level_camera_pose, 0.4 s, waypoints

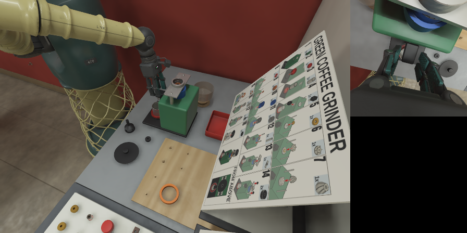R -91 545 655, 15 99 -6, -40 0 -92, 46. Camera 1491, -1 75 66, 100 2 0
R477636414515599494460500408046

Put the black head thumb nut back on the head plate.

R471627409512599496474499403046
